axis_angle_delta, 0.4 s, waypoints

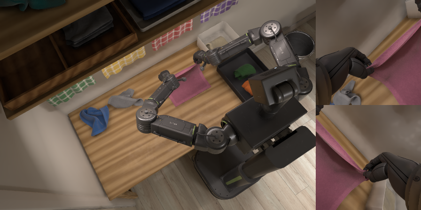R 567 -57 945, 6 1 -100, 99 14 6, 0, tips 15 37 103, 20 50 107, 5 45 107, -11 38 103, -23 40 92. L 568 157 945, 6 -1 -100, -99 14 -6, 3, tips 15 -34 103, 17 -49 105, 4 -49 105, -10 -43 102, -24 -45 91. Base. Camera -59 452 2288, 36 -11 -93, -52 -85 -10

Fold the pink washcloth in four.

right position: 4.6 -0.1 -2.8; rotation: 0.11 -0.95 -0.31 0.3; thumb: 0.2 2.6 -1.5; index: -0.4 -2.3 -1.1; middle: 0.0 -1.2 -0.7; ring: 0.0 0.0 0.0; little: 0.0 0.0 0.0
left position: 4.6 0.0 -2.8; rotation: -0.24 -0.95 0.18 0.3; gripper: 0.0; thumb: -0.1 -1.0 -0.4; index: 0.0 0.9 -0.3; middle: 0.0 0.3 -0.1; ring: 0.0 0.0 0.0; little: 0.0 0.0 0.0
